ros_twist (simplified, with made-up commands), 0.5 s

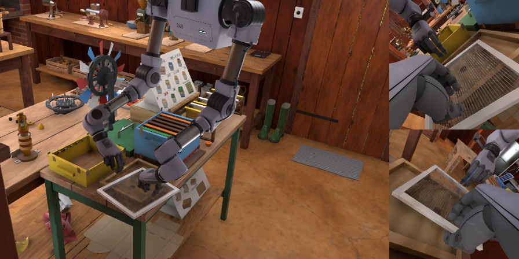R 380 -109 78, 0 15 -99, -3 99 15, 23, tips 15 28 124, 22 66 125, 5 66 125, -11 40 66, -27 38 59. L 373 107 77, 0 -15 -99, -3 99 -15, 23, tips 14 -28 124, 22 -66 125, 5 -66 125, -11 -40 66, -27 -37 60. Base. Camera 1158 972 962, -68 -58 -46, -68 73 8

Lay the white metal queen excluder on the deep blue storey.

right_twist: {linear: {x: 0.000, y: 0.000, z: 0.000}, angular: {x: 0.00, y: 0.00, z: 0.00}}
right_gripper: {position: 0.023}
right_thumb: {thumb_x: 0.000, thumb_y: 0.000, thumb_z: 0.000}
right_index: {index_x: 0.000, index_y: 0.000, index_z: 0.000}
right_middle: {middle_x: 0.000, middle_y: 0.000, middle_z: 0.000}
right_ring: {ring_x: 0.000, ring_y: 0.000, ring_z: 0.000}
right_little: {little_x: 0.000, little_y: 0.000, little_z: 0.000}
left_twist: {linear: {x: 0.000, y: 0.000, z: 0.000}, angular: {x: 0.00, y: 0.00, z: 0.00}}
left_gripper: {position: 0.023}
left_thumb: {thumb_x: 0.000, thumb_y: 0.000, thumb_z: 0.000}
left_index: {index_x: 0.000, index_y: 0.000, index_z: 0.000}
left_middle: {middle_x: 0.000, middle_y: 0.000, middle_z: 0.000}
left_ring: {ring_x: 0.000, ring_y: 0.000, ring_z: 0.000}
left_little: {little_x: 0.000, little_y: 0.000, little_z: 0.000}
cmd_vel: {linear: {x: -0.009, y: 0.034}, angular: {z: 0.000}}
